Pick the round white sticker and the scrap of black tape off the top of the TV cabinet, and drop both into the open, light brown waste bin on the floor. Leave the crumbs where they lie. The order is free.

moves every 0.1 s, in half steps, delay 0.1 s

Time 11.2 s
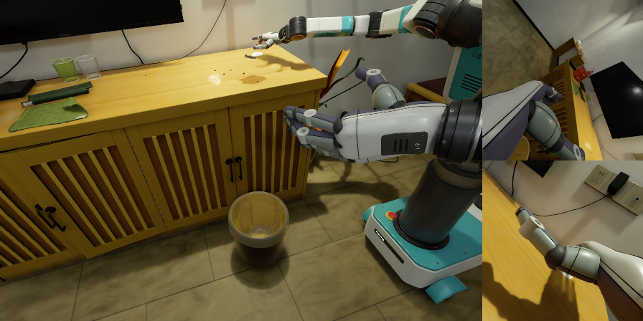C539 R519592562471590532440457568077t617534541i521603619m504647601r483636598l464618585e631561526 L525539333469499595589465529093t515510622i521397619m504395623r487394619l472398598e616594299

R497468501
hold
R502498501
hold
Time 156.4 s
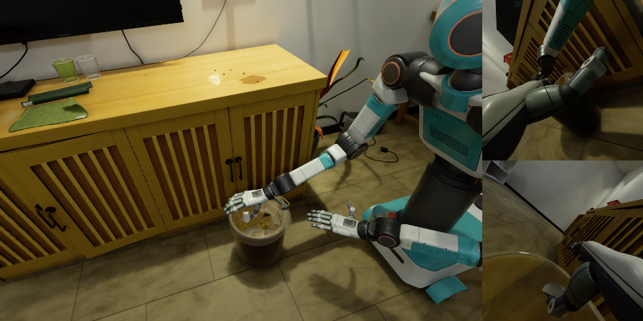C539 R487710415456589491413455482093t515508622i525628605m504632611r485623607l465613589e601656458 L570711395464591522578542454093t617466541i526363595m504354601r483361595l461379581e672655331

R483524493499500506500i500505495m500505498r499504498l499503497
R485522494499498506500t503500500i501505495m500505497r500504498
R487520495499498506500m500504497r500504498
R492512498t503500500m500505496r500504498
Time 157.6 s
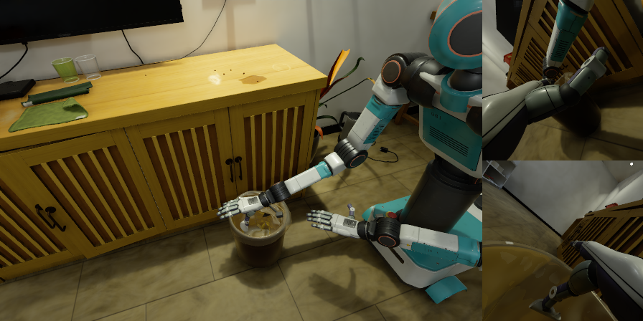C539 R481717413451587489415450481093t520502623i526635598m504644603r483637598l463618585e597658447 L570711395464591522578542454093t617466541i526363595m504354601r483361595l461379581e672655331

R481504497t496496502
R481504497t494496499
R480504499t495496498
R482506500
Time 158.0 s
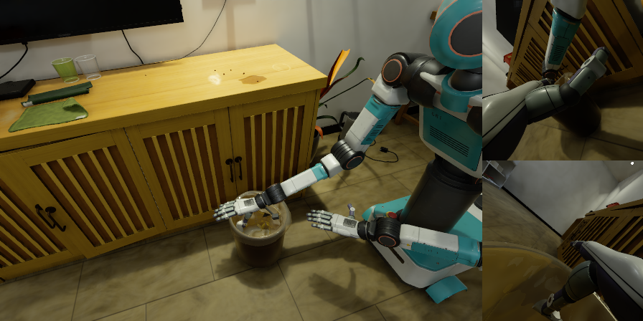C539 R477718412451587489415450482093t515497625i526635598m504644603r483637598l463618585e593657444 L570711395464591522578542454093t617466541i526363595m504354601r483361595l461379581e672655331

R483508498t499497499
R484510496t499497499
R488508496
R496504495
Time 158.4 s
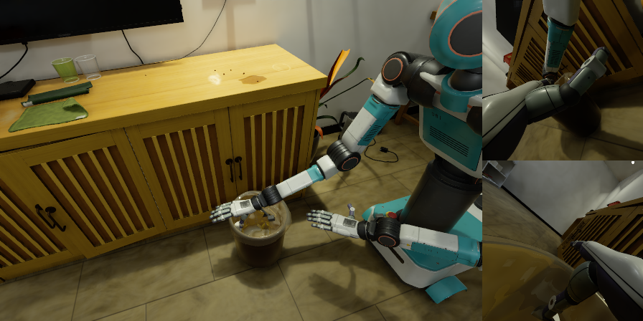C539 R473720412451587490415450482093t513493624i526635598m504644603r483637598l463618585e587655440 L570711395464591522578542454093t617466541i526363595m504354601r483361595l461379581e672655331

hold
hold
Rt501498500
Rt501494499
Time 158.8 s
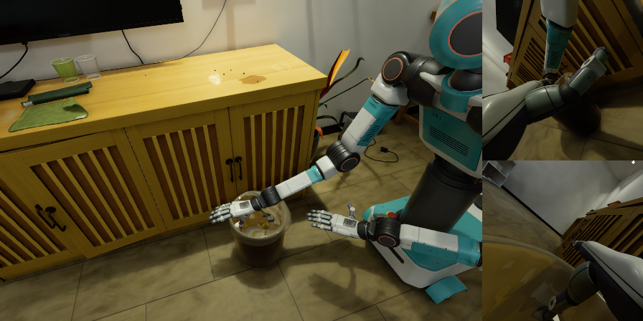C539 R473721411451587490415450482093t513492623i526635598m504644603r483637598l463618585e586655439 L570711395464591522578542454093t617466541i526363595m504354601r483361595l461379581e672655331

Rt500501500
Rt500505500
hold
Rt499500500
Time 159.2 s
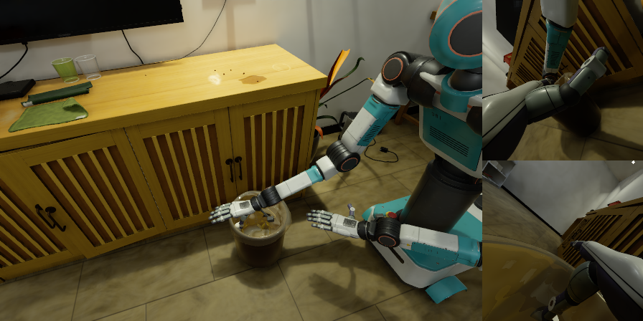C539 R473721411451587490415450482093t513493623i526635598m504644603r483637598l463618585e586655439 L570711395464591522578542454093t617466541i526363595m504354601r483361595l461379581e672655331

Rt499496500
R500498500
Rt501500500
R500500500t501504500
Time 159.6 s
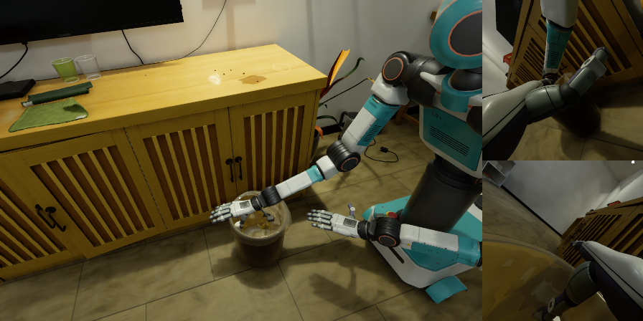C539 R473721412451587490415450482093t512490623i526635598m504644603r483637598l463618585e587655439 L570711396464591522578542453093t617466541i526363595m504354601r483361595l461379581e672655331

R499498497t500504500
R499498497t500501500
Rt499497500
hold
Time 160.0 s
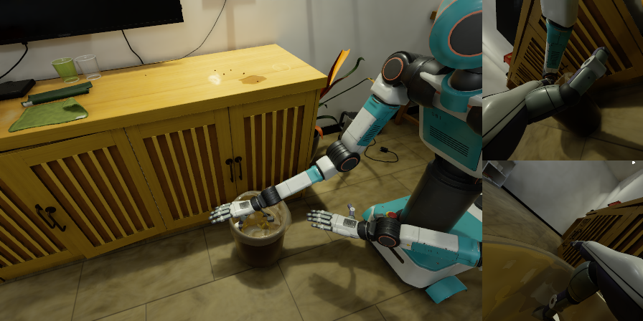C539 R473721411451587489415450481093t513494623i526635598m504644603r483637598l463618585e586655439 L570711395464591522578542454093t617466541i526363595m504354601r483361595l461379581e672655331

Rt500499500
Rt501503500
hold
R498500495500498500500t500501500
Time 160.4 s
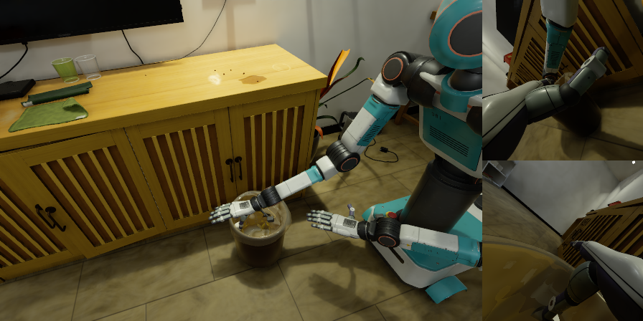C539 R473721411451587489415450481093t513492624i526635598m504644603r483637598l463618585e586655439 L570711395464591522578542454093t617466541i526363595m504354601r483361595l461379581e672655331

R497500489500494500500t499498500
R498498483500490500500
R501498480500486500500t500499500
R505498478500484500500t501501500
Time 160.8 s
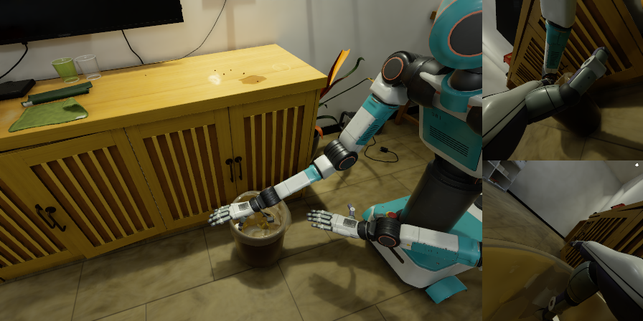C539 R472721408452587487417450477093t512492624i526635598m504644603r483637598l463618585e584654440 L570711395464591522578542454093t617466541i526363595m504354601r483361595l461379581e672655331

R509498478500484500500
R512498477498484499500t500501500
R514500478498484499500
R516498479500484500500
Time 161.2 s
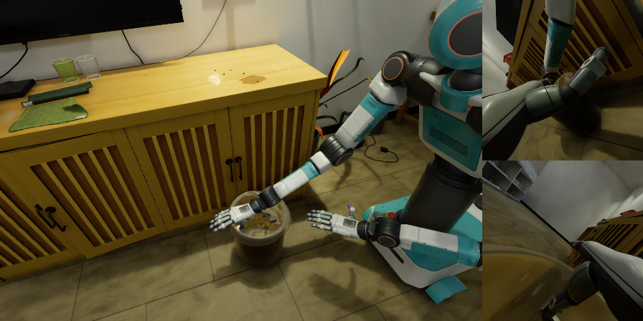C539 R474721403454587481420450467093t513493624i526635598m504644603r483637598l463618585e582653446 L570711395464591522578542454093t617466541i526363595m504354601r483361595l461379581e672655331

R515498481500484500500
R508498488
R503500499
R502500501
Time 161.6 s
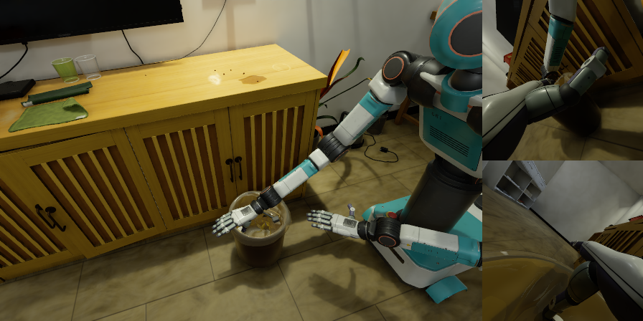C539 R477721399456587477423450460093t513493624i526635598m504644603r483637598l463618585e580651450 L570711395464591522578542454093t617466541i526363595m504354601r483361595l461379581e672655331

hold
hold
R506498492500492500500
R513498484500484500500
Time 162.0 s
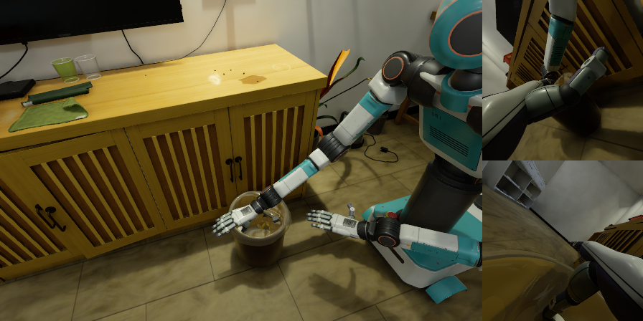C539 R477721399456587477423450459093t513493624i526635598m504644603r483637598l463618585e580651450 L570711395464591522578542454093t617466541i526363595m504354601r483361595l461379581e671655331

R516500481500484500500
R520502483500484500500
R521500486500482500500
R521500486500482500500
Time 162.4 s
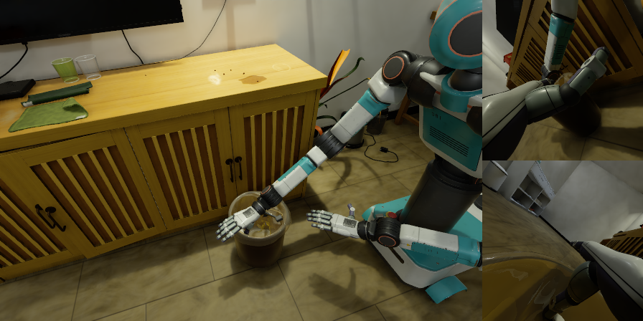C539 R481721395459587472428450451093t513493624i526635598m504644603r483637598l463618585e578650453 L570711395464591522578542454093t617466541i526363595m504354601r483361595l461379581e672655331

R522502484500484500500
R521502486498484499500
R522500489498484499500
R520498492500486500500
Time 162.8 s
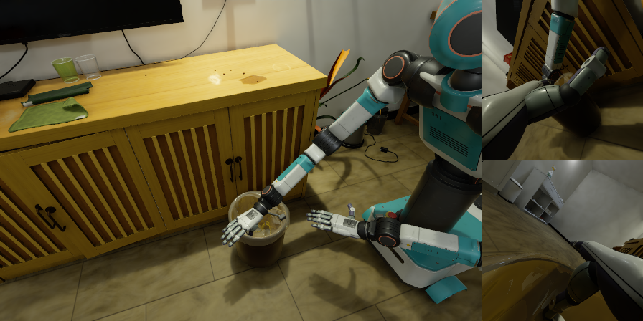C539 R486722392464587466436450441093t513493624i526635598m504644603r483637598l463618585e576648456 L570711395464591522578542454093t617466541i526363595m504354601r483361595l461379581e672655331

R512498495
R503498499500498500500 L500498500
hold
R499498497
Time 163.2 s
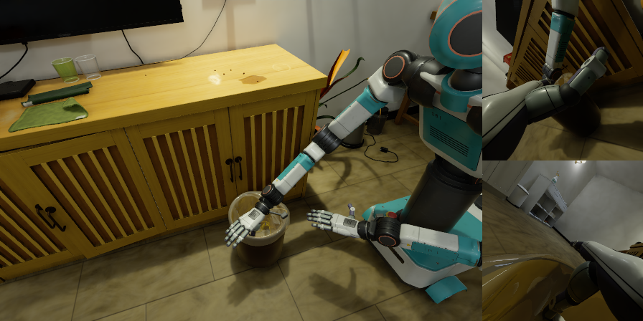C539 R488722391465587465439450438093t513493624i526635598m504644603r483637598l463618585e576647458 L570711395464591522578542454093t617466541i526363595m504354601r483361595l461379581e672655331

R499498497
R499490497
R498482499
R500480500
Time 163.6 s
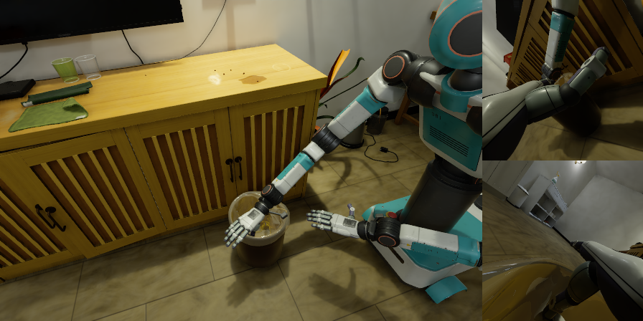C539 R488720391465587464439450438093t513493624i526635598m504644603r483637598l463618585e575647459 L570711395464591522578542454093t617466541i526363595m504354601r483361595l461379581e672655331

R499480497
R500480500
R500480500
R501482503
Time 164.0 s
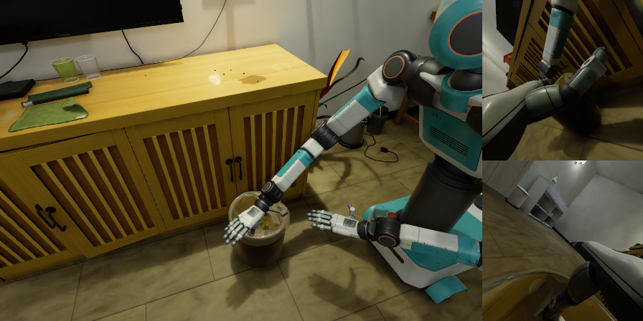C539 R488716390465587465439450438093t513493624i526635598m504644603r483637598l463618585e575646463 L570711395464591522578542454093t617466541i526363595m504354601r483361595l461379581e672655331

R503484506
R505486512
R505488516
R506490514
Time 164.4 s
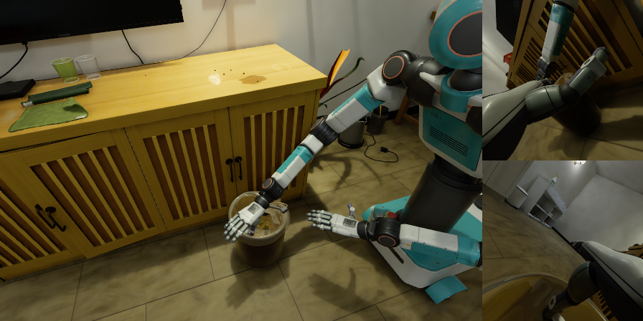C539 R488713392465587465439450438093t513493624i526635598m504644603r483637598l463618585e575644467 L570711395464591522578542454093t617466541i526363595m504354601r483361595l461379581e672655331

R506492514
R503494511 L500500500
R500496504
hold
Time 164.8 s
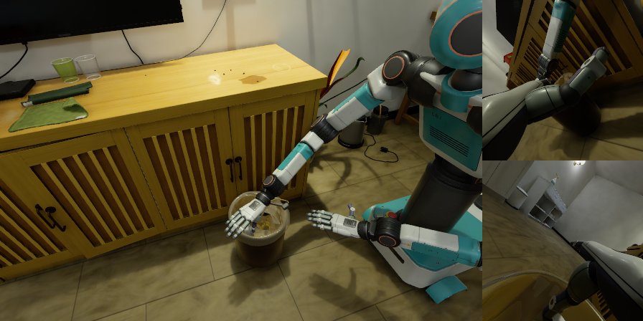C539 R490712394465587464439450438093t513493624i526635598m504644603r483637598l463618585e576643471 L570711395464591522578542454093t617466541i526363595m504354601r483361595l461379581e672655331

hold
Lt496505515i499505506m500506505r501504505l502503504
Lt490500530i498504505m499513511r502504505l505506508
Lt489500530i497504505m499513511r503509509l506505506
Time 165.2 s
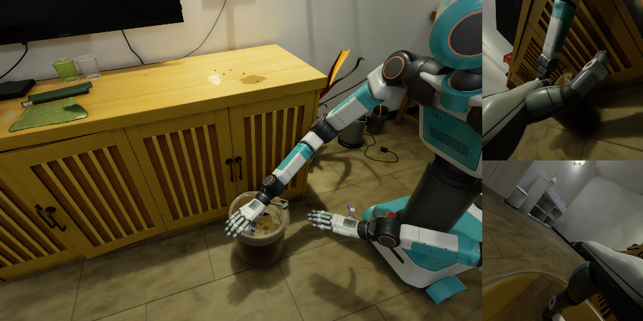C539 R489712395465587465439450438093t513493624i526635598m504644603r483637598l463618585e576643471 L570711395464591522578542454092t615469550i526365599m504357604r484363597l463381583e672655331

Lt486500527i498510508m499514509r501512510l503506506
Lt485504523i500512509m499514508r499513510l497507507
L500498500t487505518i500512509m498515508r495514509l497510508
Lt489503512i500512507m499515506r495514508l498511508
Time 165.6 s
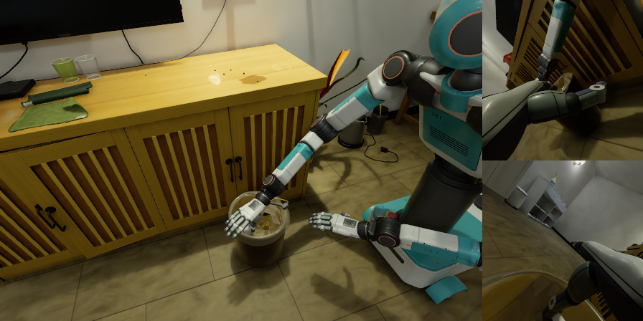C539 R489712395465587465439450438093t513493624i526635598m504644603r483637598l463618585e576643471 L570711395464591522578542454080t598471587i524377608m503376617r484377609l465390592e672655331

Lt492503508i499512506m501515505r497515507l499511507
L500500500t493503506i499513506m502516504r500515506l500512507
Lt494502505i500510504m501516503r502515505l500512506
Lt494502505i500509504m500516502r502515504l501512505
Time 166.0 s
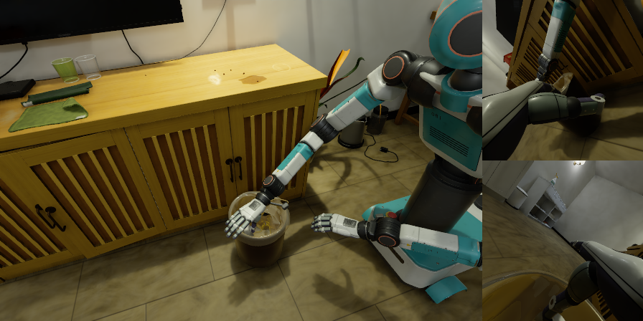C539 R490712394465587464439450438093t513493624i526635598m504644603r483637598l463618585e576643471 L570711395464591522578542454066t587475598i523392616m504396624r481396618l464405602e672655331

Lt495502504i500509503m500516501r502515503l502512504
Lt495502504i499509503m500516500r502515502l503513504
R499500502 Lt495502504i499510503m501516499r502515501l504513503
R498500499 L499500497t495502504i499510502m501516498r502515500l504512502
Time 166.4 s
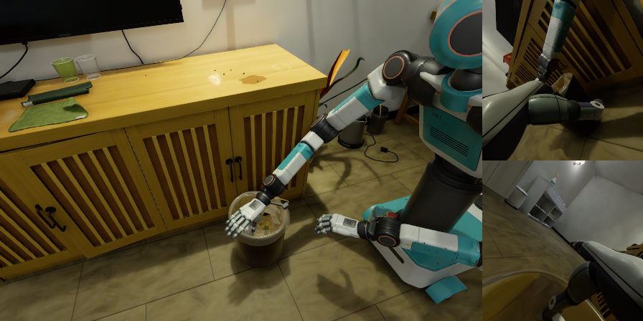C539 R490712395465587465439450438093t513493624i526635598m504644603r483637598l463618585e576643471 L570711395464591522578542454052t580477603i522403620m504417625r484415622l466421607e672655331

R499498497 L500500496t495502504i499512502m501515497r502515499l505512501
Lt492501504i499512501m500515496r502515498l505512500
L498498499t487498506i500511501m500514495r502515497l505512499
Lt485498507i500511500m500514494r502515496l504512498
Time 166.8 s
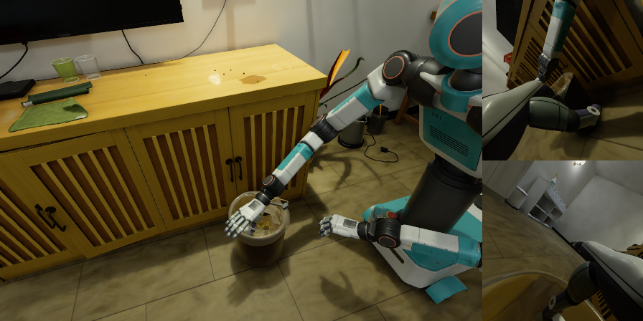C539 R489712394465587464439450438093t513493624i526635598m504644603r483637598l463618585e576643470 L570711395464591522578542454037t572479609i521418623m504437622r486434621l472437608e672655330

R501500503 Lt484499507i500509500m500513493r502514495l504512497
R497494505501508498500 Lt484500506m500513492r502514494l504512496
R488486510504520493500 Lt484501505m501512492r502513493l504510496
R482480513505530491500 Lt484500504m501511491r502513492l503508496
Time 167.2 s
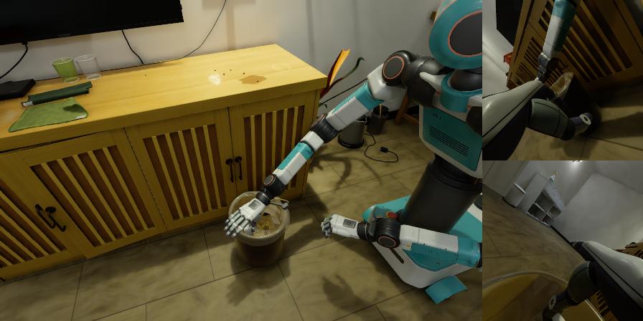C539 R489711395465588467436452441093t513493624i526635598m504644603r483637598l463618585e576643471 L570711395464591522578542454022t551478618i521428623m504454613r489453614l477452604e671655330

R482478513506534492500e494490508 Lt483500503m502511490r501512491l503505497
R484480514507534490500e487488507 Lt483499502m500510489r501511491l502504497
R481476515507532490500e487490503 Lt483499501m500508490r501508492l502503497
R485478517506532489500e489494499 Lt483499500m500505492r501505494
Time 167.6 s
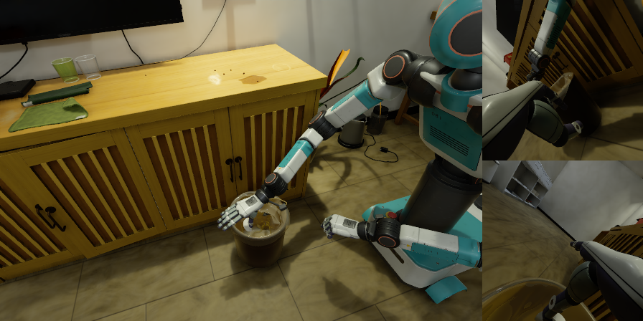C539 R485707399465591480419460457093t513493624i526635598m504644603r483637598l463618585e574641473 L570711395464591522578542454014t529478622i521429623m506468600r490468604l479460600e671655330

R486474518506534489500 Lm500502494r501503495l502502497
R491478518505534491500 Lm500501495r500502495l503502497
R492480516502532492500 Lm500501495r500502495l503502497
R493480519500534491500 Lm500500495r500502495l503503496
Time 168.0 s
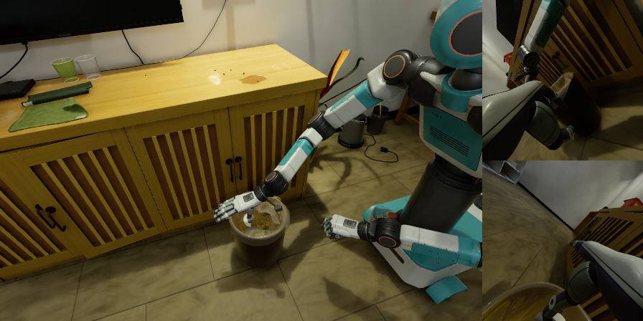C539 R482702403468594491408467478093t513493624i526635598m504644603r483637598l463618585e573640472 L570711395464591522578542454012t515477622i521429623m506471592r491472597l480463596e672655331

R493478521500534491500 Lm500500495r500502495
R496478521500534491500 Lm500500495r500501495l503502496
R496478521500534491500 Lm500500496r500501495l503502496
R497482514501526494500e491500486 Lr500501495l503502496e498500495
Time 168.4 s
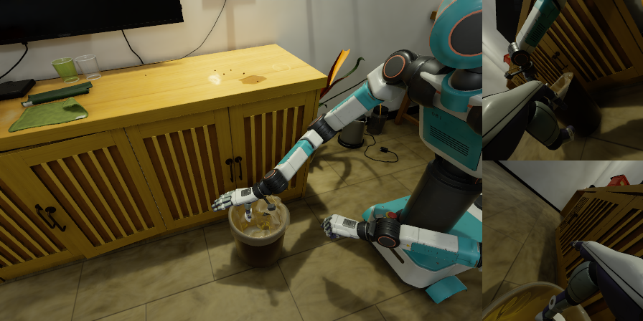C539 R481697408474597499403474504093t513493624i526635598m504644603r483637598l463618585e573642469 L570711395464591522578542454012t515477622i521429623m506471585r491474591l481466592e671655330

R500492504 Lr500501495l503502496e491500482
R500498500 Lr500500496l503502496e484500474
Lr500500496l503502496e480498469
Lr500500496l502501496e478498468
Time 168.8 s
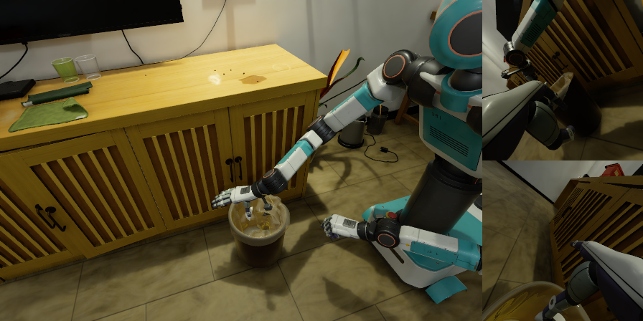C539 R481696409476597501404476512093t513493624i526635598m504644603r483637598l463618585e572642467 L570711395464591522578542454012t515477622i521429623m506471583r492475584l481468588e669655327

R500498500501500498500 Lr500499496l502501496e477498470
Lr500499496l502501496e475498469
Ll503501495e472496467
Ll503501495e467496467
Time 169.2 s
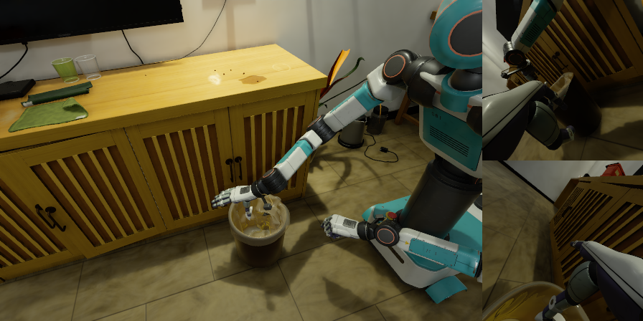C539 R481696409477597502403477512093t513493624i526635598m504644603r483637598l463618585e571642467 L570711395464591522578542454012t515477622i521429623m506471583r492474578l481470584e664654321

Ll502501495e466494466
Ll502501495e461492466
Ll502501495e456492464
Ll502501495e451490464
